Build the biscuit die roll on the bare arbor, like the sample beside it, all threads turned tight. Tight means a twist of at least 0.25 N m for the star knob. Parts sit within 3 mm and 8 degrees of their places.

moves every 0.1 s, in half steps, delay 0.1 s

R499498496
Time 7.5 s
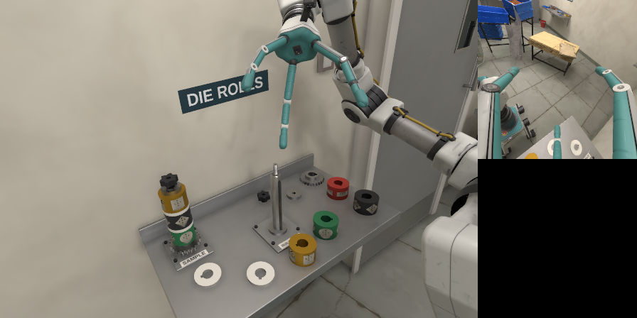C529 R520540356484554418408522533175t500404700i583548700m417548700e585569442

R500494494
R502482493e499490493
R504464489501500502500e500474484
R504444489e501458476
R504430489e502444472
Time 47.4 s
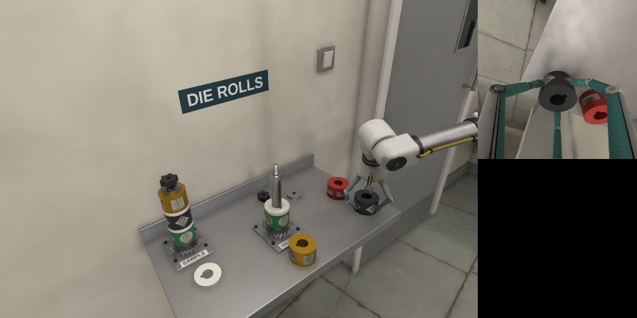C529 R594653437513595528443485581072t500460699i536521699m462522699e671566395

R497484497
R495462497
R482432494500496500500
R460402487500488500500e483468511
R435380479497472500500
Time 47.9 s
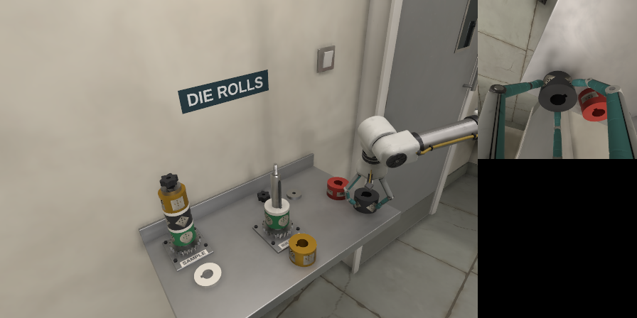C529 R594650437513595528443485580071t500460699i536521699m462522699e671565395

R417374473497452500500
R411376473498434501500
R414386473500422500500
R417394473501416502500
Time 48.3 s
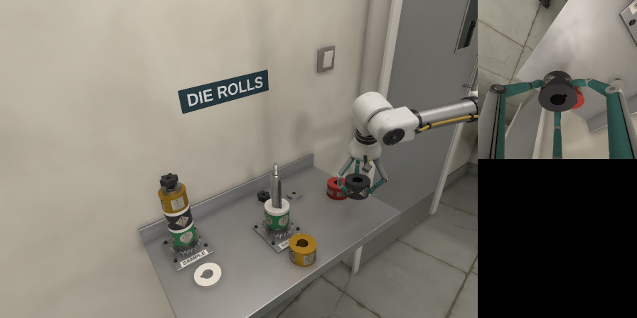C529 R582632435507596528427485567071t500460699i536521699m462522699e667559397

R418400475503412500500e487464506
R418400475503412500500e483462504
R420400476503412497500e478460508
R420400476502412496500e468460512
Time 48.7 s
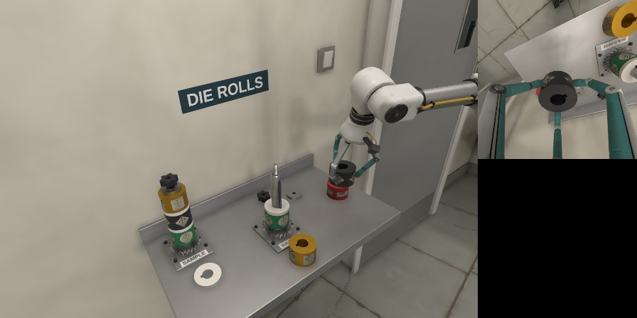C529 R568616431493595529405485527071t500460699i536521699m462522699e664553399

R418402478500410494500e462460514
R417402479499410496500
R414404479497410497500i470481492m529481493
R408408478496412498500
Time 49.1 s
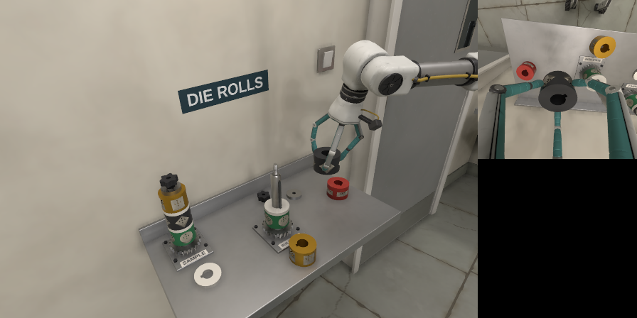C529 R555602428483596523403487479071t500460699i536521699m462522699e657546401

R400414475496412498500
R387426472497418500500e410468524
R372444467497428503500e396468523
R371466465498446504500
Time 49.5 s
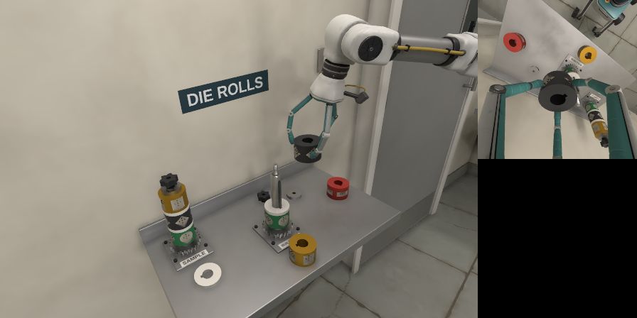C529 R539589424476596511423487437071t500460699i537521699m463522699e645540405

R385488466500466503500
R416502475
R452510483
R479510491501498502500
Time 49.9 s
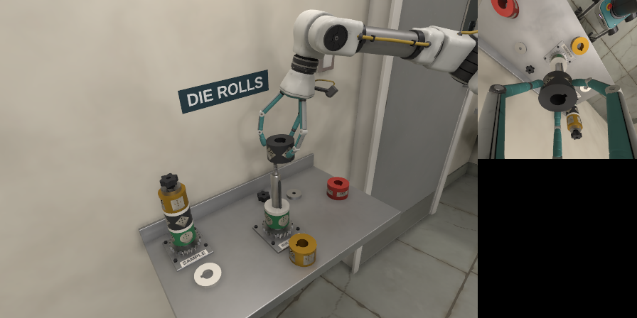C529 R520586419473596503441486421071t500460699i536521699m463522699e628537408

hold
R499500496
R499496496501500502500
Rm528480492
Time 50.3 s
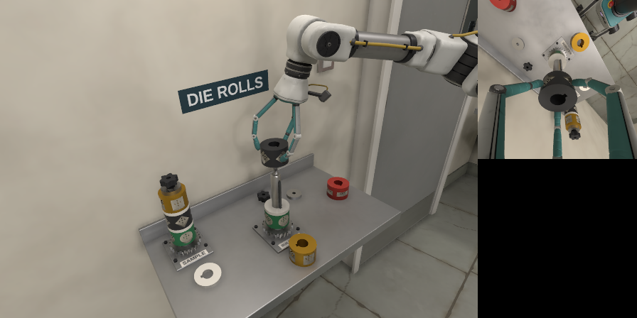C529 R517588419472596503442486420071t500460699i537521699m463522699e626538409

hold
R500498497
R500512497
R500532497498500501500
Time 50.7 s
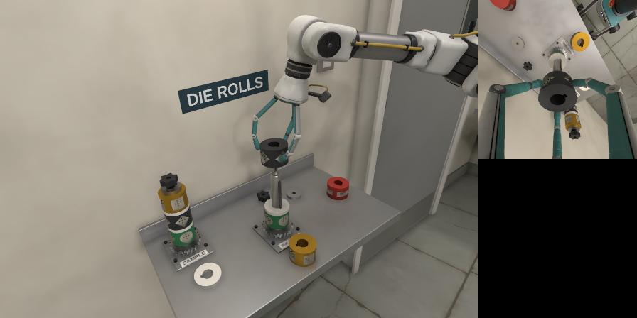C529 R517588418472596504442486420071t500459699i536521699m462522699e627538409

R502548499
R502558499498500504500e518534506
R502554499e517528504
R500548497e514526504
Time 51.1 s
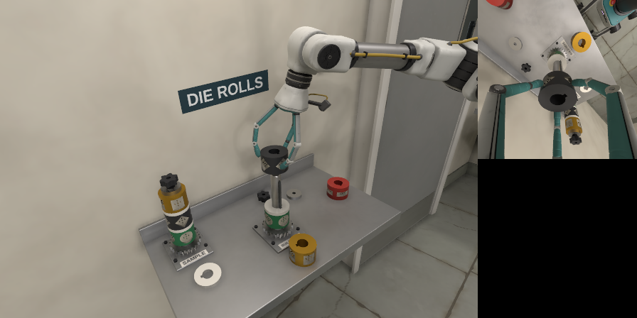C529 R517594419471596503442485420071t500459699i536521699m462522699e628542409

R500542497e510522502
R499540496e507518502
R499546496
R499552496
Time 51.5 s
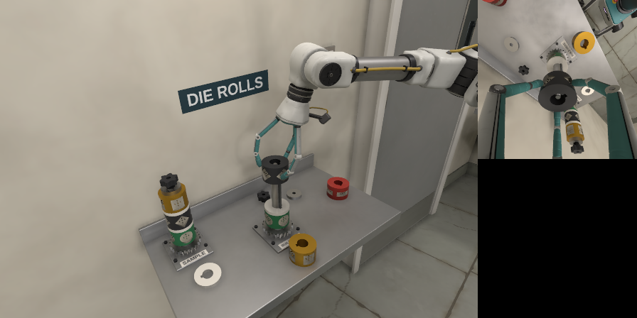C529 R517602419470595503442484420071t500459699i536521699m462521699e629545410

R499570496
R499588498
R499596496
R499588496
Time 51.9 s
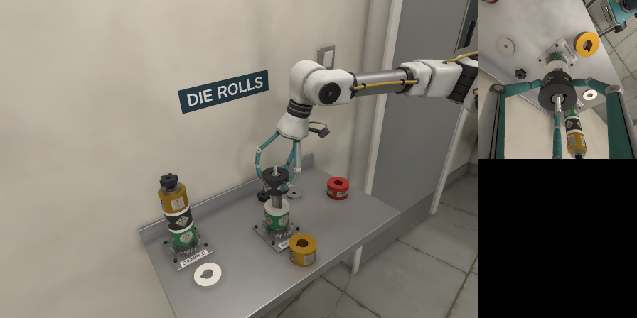C529 R517613419470596503442484420071t500459699i536520699m462521699e630550411

R499568496
R499548496
R500524497
hold
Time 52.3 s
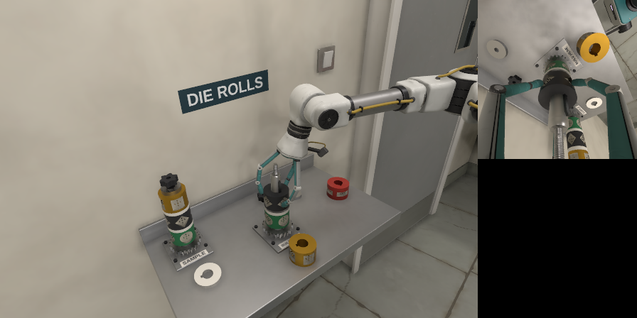C529 R517626419470596503442484420071t500459699i536520699m462521699e630556411

hold
hold
R497506497500498500500t500512498i485490497m515490497
R497502497t500499500i500499500m500500501e504496499
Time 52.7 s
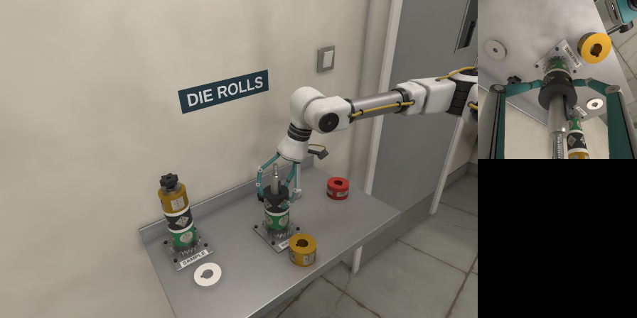C529 R517627419470595503442484420071t500459699i536521699m462522699e630557411

R497480497i501500500m499500500
R499452498500500500500t500499500i501501500m499501500
R499408498500504500500t500499500i501501500m498501499
R500370497500508500500t500498500i501501500m498501500
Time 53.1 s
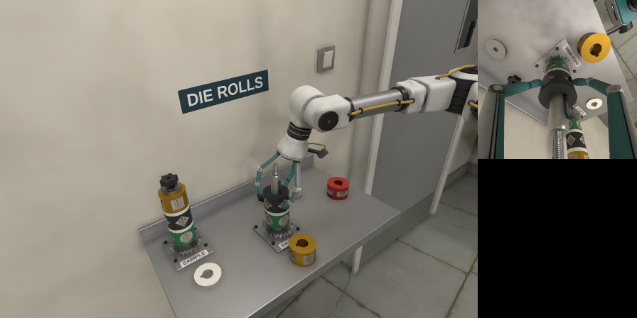C529 R517625419470595503443484420076t500457699i539522699m461522699e630555411

R500346494498516501500t500491500i507504500m493504500e498430491
R499334493497524503500t500488500i509506500m492505500
R494334490495536507500i507505500m494504500
R487342482495544510500t500496501i503502500
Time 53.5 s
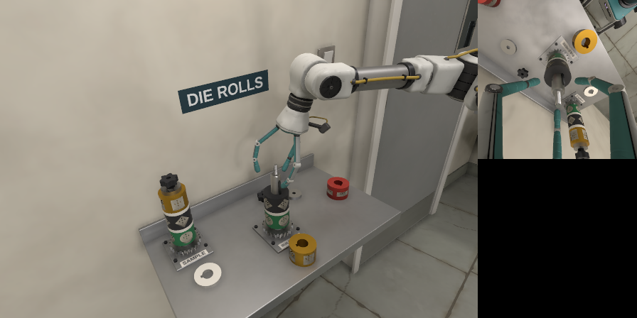C529 R517604419470595504437483424090t500449699i545526699m455526699e630546410

R472374474495544510500e477442488
R459412464494542508500e465450490
R440470451494542508500e456468495
R425520440491546508500
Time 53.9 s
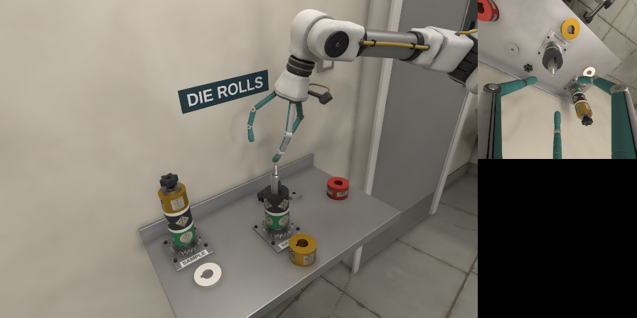C529 R514582416467594509422478441097t500445700i548528699m452528699e627536408

R413566432488552505500
R408596429484558503500
R405614428480562498500
R404624430478564493500e374528497
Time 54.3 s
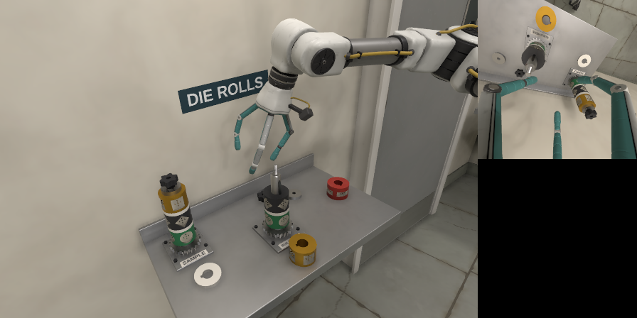C529 R501589407467594513410473465097t500445700i548528699m452528699e615534408

R405626431474566485500
R403626432475566479500
R403628432474566475500
R405628434475564471500
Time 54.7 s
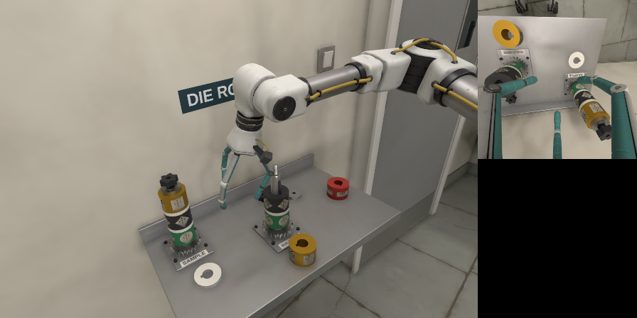C529 R487609397478597510403477502097t500445700i548528699m452528699e593539407

R406628436480558473500e343562442
R409628436485548476500e355568434
R418628441491534484500e378572436
R431622446495522488500e403574441
